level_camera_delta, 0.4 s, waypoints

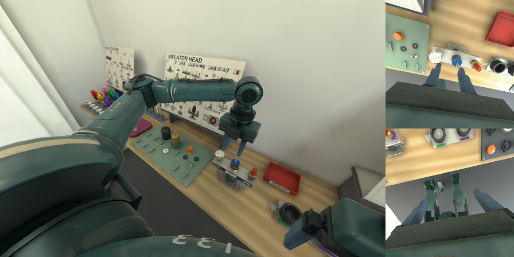R 209 274 22, 0 100 0, 79 0 -61, 110. L 140 328 319, 0 100 0, 79 0 -61, 41. Base. Camera 490, 0 60 80, 100 0 0

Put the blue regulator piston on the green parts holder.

R500500500 L518534488500500499500 B500500500
